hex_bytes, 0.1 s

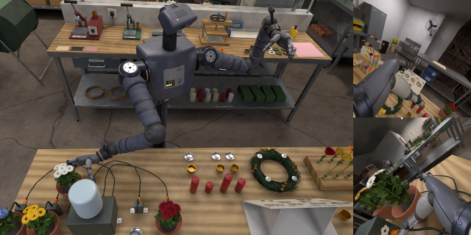R -422 1013 583, -29 19 -94, -96 -2 29, 96, tips 15 -37 106, 21 130 107, 4 130 108, -12 131 104, -31 125 83. L 496 509 960, -46 40 -79, -80 20 56, 96, tips 15 12 123, 21 -106 124, 4 -106 125, -13 -107 122, -28 -104 102. Base. Camera 1114, 5 71 71, 100 -7 0

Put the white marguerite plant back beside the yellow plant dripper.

86E805737800800800000800800800800800800800800800800800800800800800800800800800800800000800800800800800800800800800800800800800800800800800800
